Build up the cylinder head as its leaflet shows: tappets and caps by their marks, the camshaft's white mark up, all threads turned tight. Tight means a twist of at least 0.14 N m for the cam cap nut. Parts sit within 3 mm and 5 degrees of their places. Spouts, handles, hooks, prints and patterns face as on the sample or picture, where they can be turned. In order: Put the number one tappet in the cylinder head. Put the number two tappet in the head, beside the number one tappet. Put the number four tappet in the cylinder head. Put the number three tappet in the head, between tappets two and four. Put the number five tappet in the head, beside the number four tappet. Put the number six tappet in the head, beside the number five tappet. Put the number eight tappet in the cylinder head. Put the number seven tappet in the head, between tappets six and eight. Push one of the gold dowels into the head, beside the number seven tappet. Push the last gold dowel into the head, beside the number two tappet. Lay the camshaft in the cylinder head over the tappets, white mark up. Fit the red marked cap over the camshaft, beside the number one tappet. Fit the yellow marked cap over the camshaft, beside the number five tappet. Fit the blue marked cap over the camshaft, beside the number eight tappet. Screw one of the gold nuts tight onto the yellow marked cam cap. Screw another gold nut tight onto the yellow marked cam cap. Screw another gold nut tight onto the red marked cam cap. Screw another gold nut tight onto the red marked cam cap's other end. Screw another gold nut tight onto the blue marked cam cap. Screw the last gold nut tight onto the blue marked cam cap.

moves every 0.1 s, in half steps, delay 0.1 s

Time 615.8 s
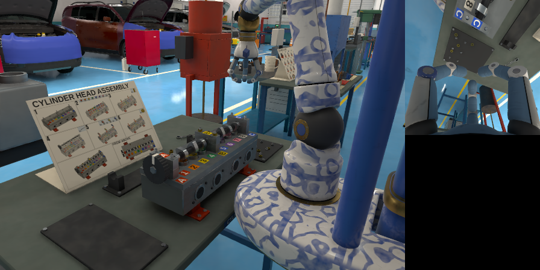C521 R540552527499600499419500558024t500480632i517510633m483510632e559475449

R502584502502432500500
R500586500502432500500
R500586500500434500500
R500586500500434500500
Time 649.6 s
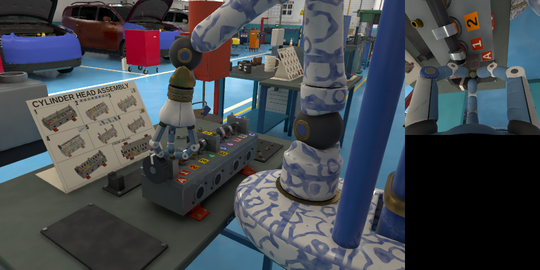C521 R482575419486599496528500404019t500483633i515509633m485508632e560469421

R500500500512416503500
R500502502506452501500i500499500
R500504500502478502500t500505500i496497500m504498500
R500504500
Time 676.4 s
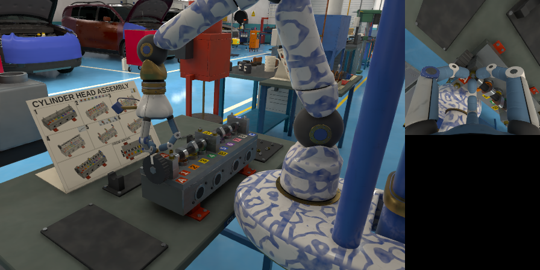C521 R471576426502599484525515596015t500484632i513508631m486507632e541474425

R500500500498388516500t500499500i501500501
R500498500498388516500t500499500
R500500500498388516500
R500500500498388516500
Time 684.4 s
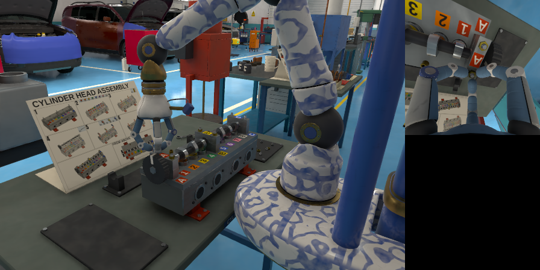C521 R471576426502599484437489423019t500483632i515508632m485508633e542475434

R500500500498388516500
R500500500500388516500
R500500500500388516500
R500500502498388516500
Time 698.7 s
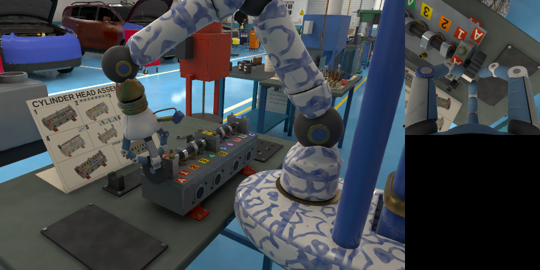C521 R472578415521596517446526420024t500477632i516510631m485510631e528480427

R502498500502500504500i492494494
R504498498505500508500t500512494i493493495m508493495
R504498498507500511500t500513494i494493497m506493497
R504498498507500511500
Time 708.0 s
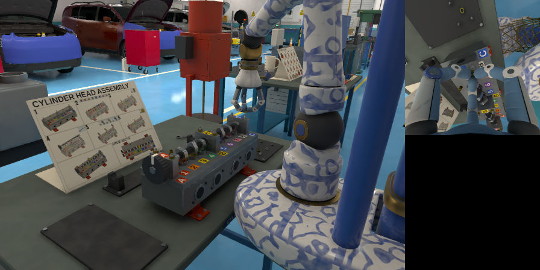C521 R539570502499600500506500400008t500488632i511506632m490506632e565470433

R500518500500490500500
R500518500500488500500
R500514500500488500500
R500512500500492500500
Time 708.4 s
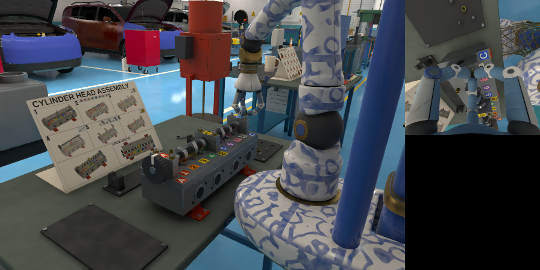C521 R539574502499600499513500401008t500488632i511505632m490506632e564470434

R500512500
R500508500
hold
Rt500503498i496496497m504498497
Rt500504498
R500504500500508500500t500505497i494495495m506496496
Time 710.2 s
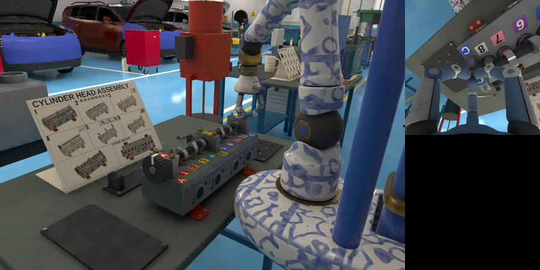C521 R540575502500600500403500525008t500488631i511505631m490506631e562471435

R500504500500616500500
R500504500500614500500
R500504500500616500500
R500506500500614500500
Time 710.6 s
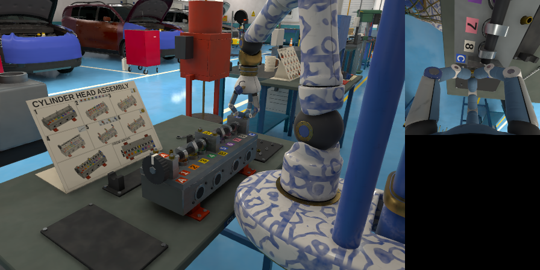C521 R540575502500600500454500589008t500488631i511505631m490506631e562471435

R500506500500614500500
R500506500500614500500
R500506500500616500500
R500506500500614500500
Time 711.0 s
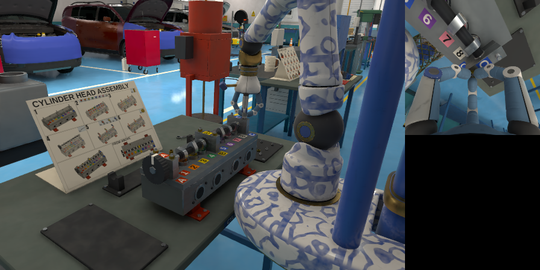C521 R540575502500600499535501594008t500488631i511505631m490506631e561471435

R500506500500616500500
R500506500500616500500
R500506500500614500500
R500506500500614500500
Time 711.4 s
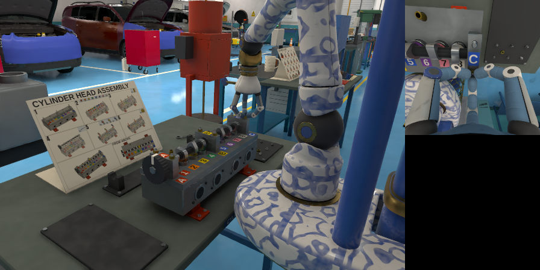C521 R540575502500600499593501537008t500488631i511505631m490506631e561471435

R500506500500616500500
R500506502500616500500
R500506502498614500500
R500506500498608500500t500505497i494495495m506496496
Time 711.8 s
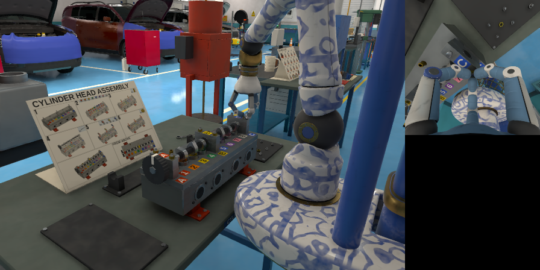C521 R539575502499600500590501456008t500488631i511505631m490506631e560471434

R500506500500578498500t500502499i498498499m502498499
R500506500500534498500t500499500i501500500m499500500
R500506500500472500500t500498500i501501500m499501500
R500506500500418500500t500497500i502501500m498501500
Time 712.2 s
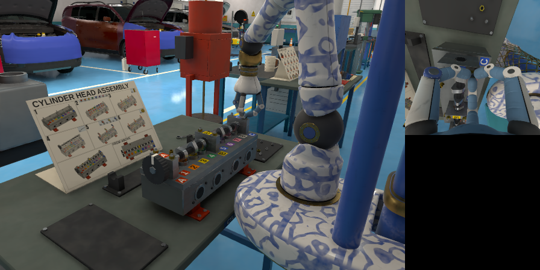C521 R539575502499600500554500416009t500488631i511505631m490506631e559471434

R500504500500392500500t500497500i503502500m497502500
R500500500500386500500t500498500i502501500
R500500502500386500500i502501500
R500500500500386500500t500499501i501500501m499501501
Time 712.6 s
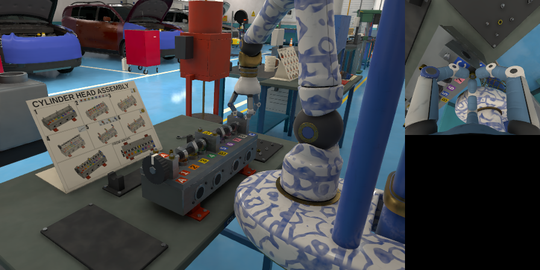C521 R539576502500600499595500470015t500485631i514507631m487507631e560471435

R500500500500386500500t500499501i500501501
R500498500500386502500t500499501i500501501m499501501
R500498500500386502500
R500500500500386500500
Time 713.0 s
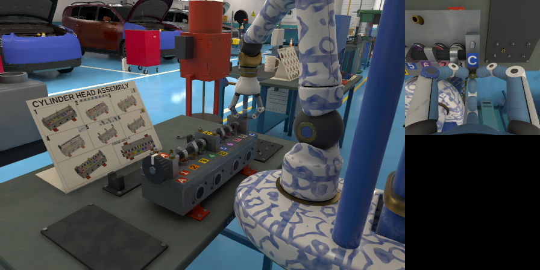C521 R539576502500600500586501551017t500484632i515508632m486508632e561471435

R500500500500386500500m499500501
R500500500500386500500
R500500500500386500500
R500500500500388500500
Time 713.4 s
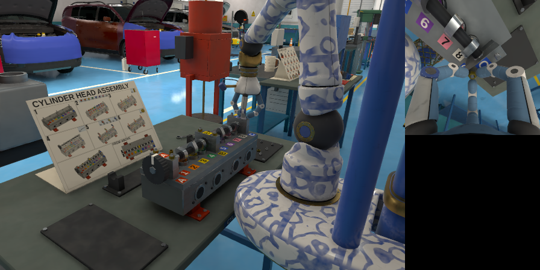C521 R539576502499600500520500598018t500483632i514508632m485508632e561471435

R500500502500388500500
R500500500500386500500
R500500500500386500500
R500500500500386500500
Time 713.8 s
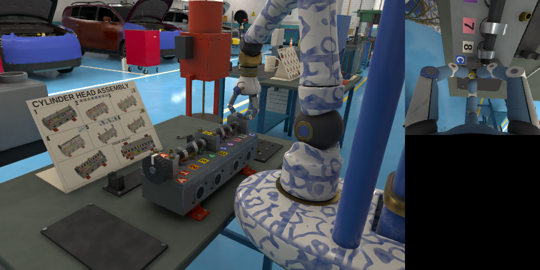C521 R539576502499600500441500581018t500483632i514508632m485508633e562471435

R500500500500386500500
R500500500500386500500
R500498500500386500500
R500498500500388500500
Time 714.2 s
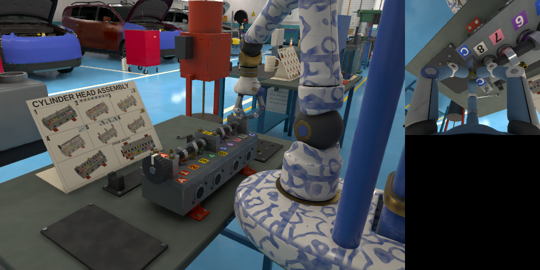C521 R539576502499600499401499511018t500483632i514508632m485508633e562471436

R500500500502388500500
R500500500502388500500
R500500500500386500500
R502500500500386500500
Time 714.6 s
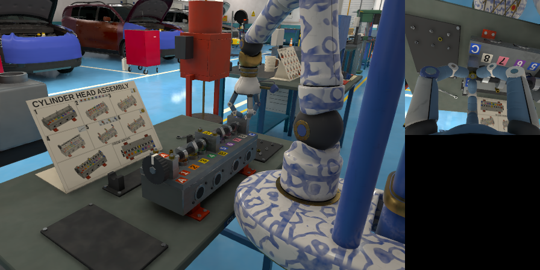C521 R539576502499600500425499434018t500483632i514508632m485508633e563471435

R502500500500386500500
R500500500500392500500t500503500i498499500m503499500
R500500500500424500500t500505500i496498500m505498500
R500500500500460500500
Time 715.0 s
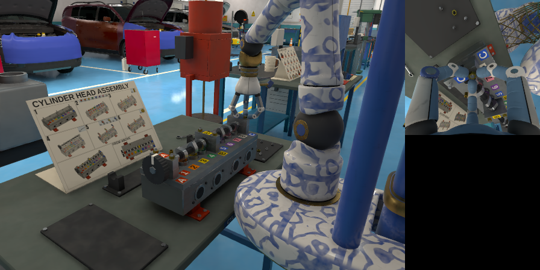C521 R540576502499600499497499400017t500484632i514508632m485508633e563471436

R500500500500484500500t500502500i496498500m505497499
R500500500t500501498i498499498m503498497
Rt500504496i494496495m507496494
Rt500507495i491494492m510494492
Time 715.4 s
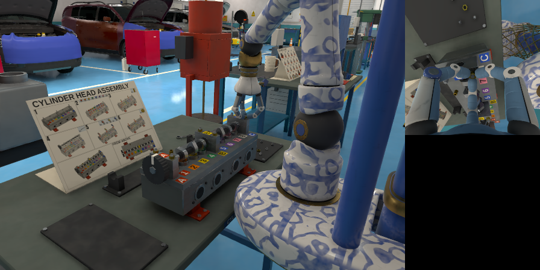C521 R539576502499600499516499401011t500487632i512507632m488507633e563471436

R500500500500508500500
R500500500500546500500
R500500500500588500500
R500500500500610500500i492495494m508495494
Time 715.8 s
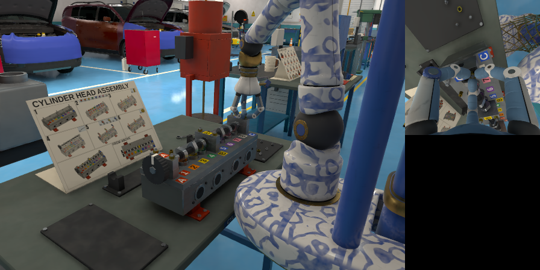C521 R539576502499600499494499400010t500487631i511506632m489506632e563471436

R500500500500614500500i491495493m509495493
R500500500500614500500
R500500500500614500500
R500500500500614500500
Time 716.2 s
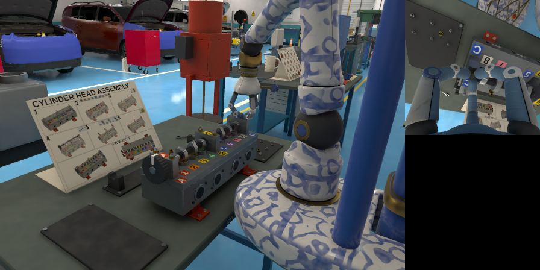C521 R539576502499600500422499437010t500487631i511507632m489507632e563471436

R500500500500614500500
R500500500498614500500
R500500500498614500500
R500500500500614500500
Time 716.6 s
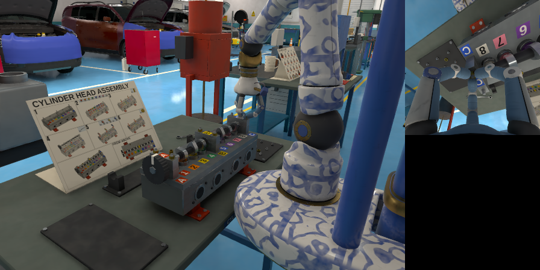C521 R540576502499600500401500516010t500487631i511507632m489507632e562471435

R500500500500612500500
R500500500500612500500
R500500500500614500500
R500500500500614500500
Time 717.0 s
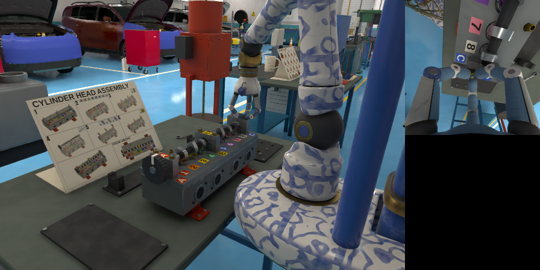C521 R540576502500600499445500584010t500487631i511507632m489506632e562471435

R500500500500614500500
R500500500500614500500
R500500500500614500500
R500500500500612500500
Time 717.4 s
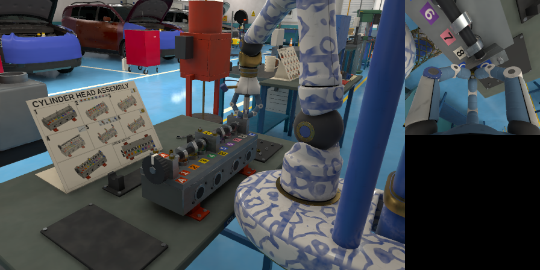C521 R540576502500600499526501597010t500487632i511507632m489506632e561471435

R500502500500612500500
R500502500500614500500
R500500500500614500500
R500502500500614500500
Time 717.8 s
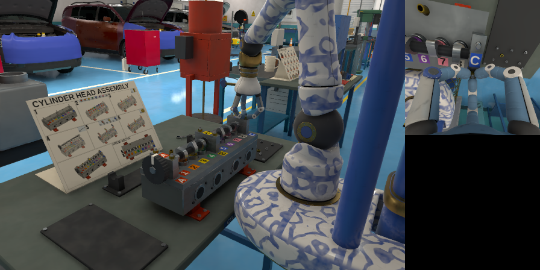C521 R540576502499600499589501546010t500487631i511507631m489506632e560471435

R500502500500614498500
R500502500500614498500
R500502500500614500500
R500502500500612500500
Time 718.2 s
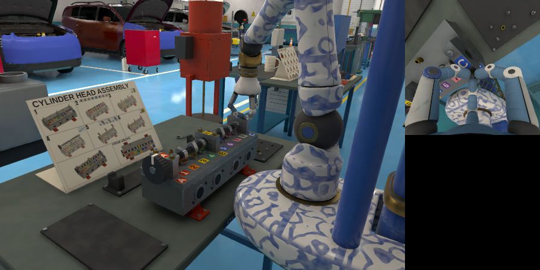C521 R539576502499600499594500465010t500487631i511507631m489506632e559471435

R500502500500606500500t500505497i493495495m507496495
R500502500500576500500t500502499i498498498m502498498
Rt500499500i501500500m499500500
R500502500500470498500t500498500i501501500m499501500
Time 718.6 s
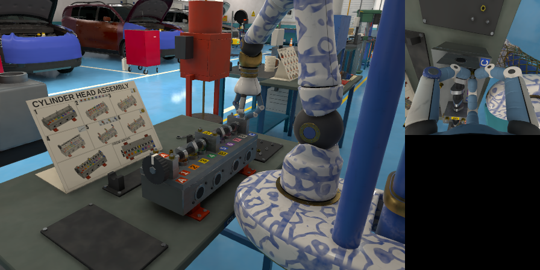C521 R539576502499600500554501416011t500487632i512506631m489507632e559471434

R500500500500416498500t500498500i502501500m498501500
R500500500500390500500t500498500i502501500
R500500500500386502500
R500500500500386500500t500499500m499501500
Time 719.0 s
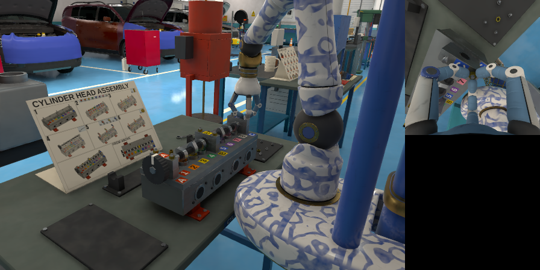C521 R539577502499600500592500460015t500485632i514508632m487508632e559471435

R500500500500386500500t500499501i501501501
R500500500500388500500t500499501m499501501
R500498500500388500500
R502498500500386500500
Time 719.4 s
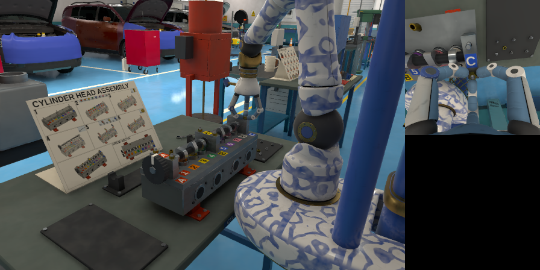C521 R539577502500600500591501541018t500483632i515508632m486508632e560471435

R500500502500386500500
R500500500500386500500
R500500500500386500500
R500500500500386500500
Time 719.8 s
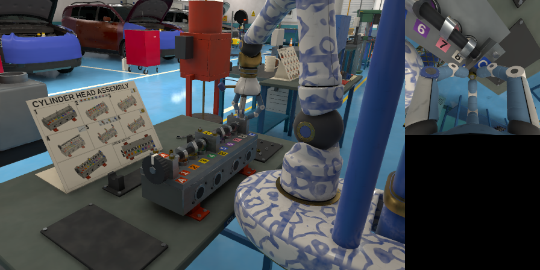C521 R539577502500600500530500595018t500483633i515509632m486509633e561471435

R500500500500388500500
R500498500500386500500
R500498500500386500500
R500500500500386500500
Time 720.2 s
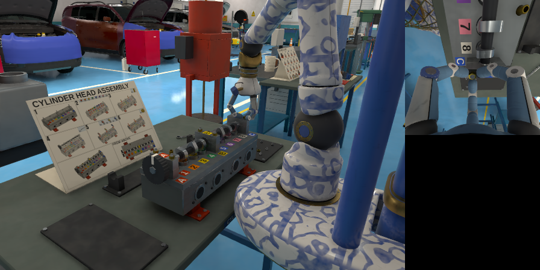C521 R540576502499600500450500586018t500483633i515509632m486509633e562471435

R500500500500388500500
R500500500500386500500
R500500500500386498500
R500500500500386498500
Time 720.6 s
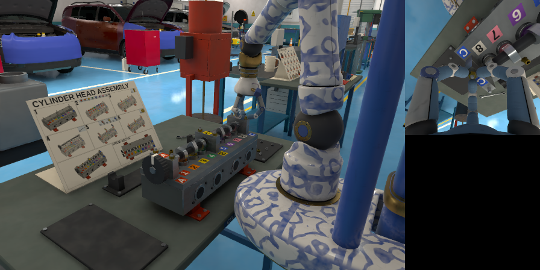C521 R540577502499600500402499521018t500483633i515509632m486509633e562471435

R500500500500388500500
R500500500500388500500
R500500500500386500500
R500498500500386500500
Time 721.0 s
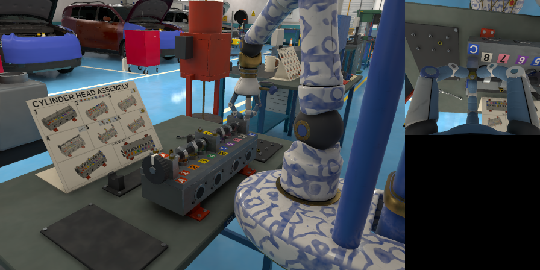C521 R539577502499600500419499442018t500483633i515509632m486509633e563471436

R500498500500386500500
R502500500500388500500
R500500500500394500500t500503500i498499500m502498500
R500500500500424500500t500505500i496498500m504497500
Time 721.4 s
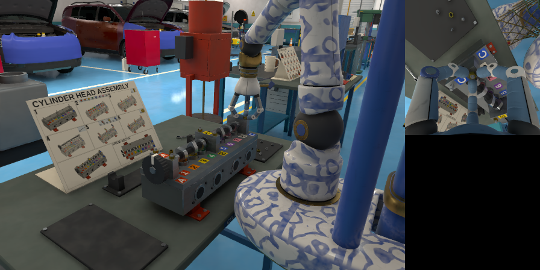C521 R540577502499600500488499401018t500483633i515509632m486509633e563471436

R500500500500460500500t500505500m504497500
R500500500500486500500t500504500i496498500m505497500
R500500500500496500500t500500499i500499500m501500499
Rt500503498i496497497m505497496
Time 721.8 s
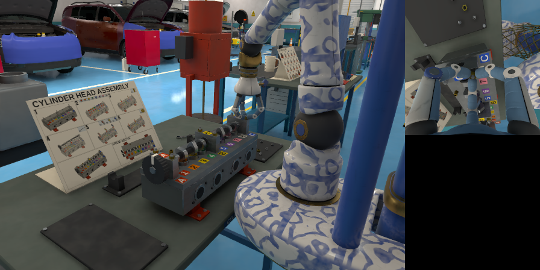C521 R539576502499600499516500401011t500487633i512507633m489506634e563471436

Rt500506495i492495493m509495492
R500500500500508500500t500508495i489494492m511494492
R500500500500546500500i490494493
R500498500500588500500
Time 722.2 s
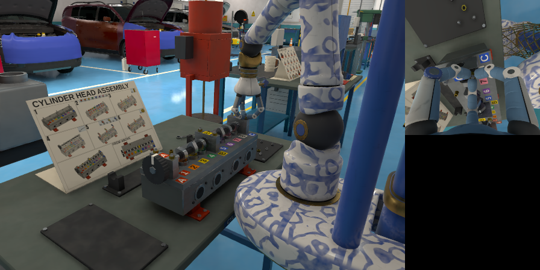C521 R539577502499600499510499401008t500488632i511506632m490506632e563471436

R502498500500610500500
R500500500500614500500
R500500500500614500500i490496493
R500500500500614500500
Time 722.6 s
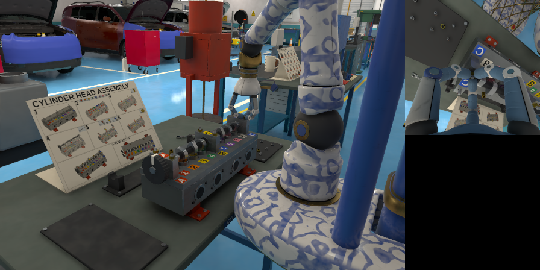C521 R539577502499600500437499423008t500488632i511505632m490506632e563471436

R500500500500614500500
R500500500500614500500
R500500500500614500500
R500500500500614500500
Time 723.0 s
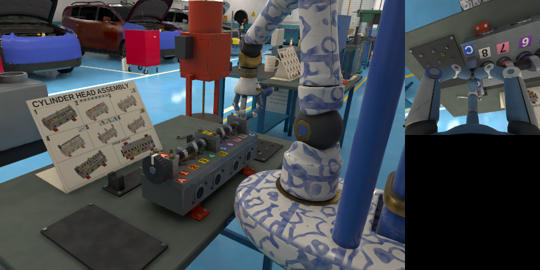C521 R540577502500600500400500495008t500488632i511506632m490506632e562471436

R500500500500614500500
R500500500500614500500
R500500500500614500500m509493493
R500500500500614500500
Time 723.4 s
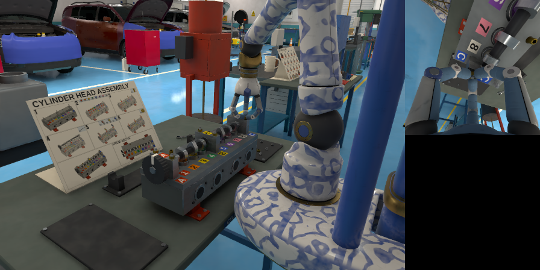C521 R540577502500600500429500571008t500488632i511506632m490506632e562471436

R500500500500612500500
R500500500500614500500
R500500500500614500500
R500500500500614500500
